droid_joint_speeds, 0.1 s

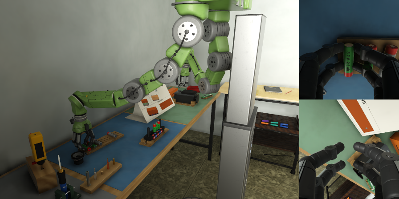R joints 41 -24 41 111 55 -141 54, 357 -434 216, 26 -22 -94, 72 -61 34, 14, tips 18 -15 147, 18 15 146, -18 15 147, -18 -15 146. L joints 14 28 16 40 32 -102 100, 582 319 27, -2 -1 -100, -14 -99 1, 11, tips 19 13 145, 18 -14 146, -18 -14 146, -18 12 144. Torso joints 787. Base. Camera -221 1023 599, 48 -82 -30, -87 -50 -2

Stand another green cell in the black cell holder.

[0.02, -0.01, 0.00, 0.02, 0.01, 0.00, -0.01, 0.88, 0.000, 0.000, 0.000, 0.000, 0.000, 0.000, 0.000, 0.000, 0.000, 0.000, 0.000, 0.000, 0.00, -0.12, 0.14, 0.11, 0.08, -0.17, 0.08, 1.00, 0.000, 0.000, 0.000, 0.000, 0.000, 0.000, 0.000, 0.000, 0.000, 0.000, 0.000, 0.000, 0.001, 0.000, 0.000, 0.00]
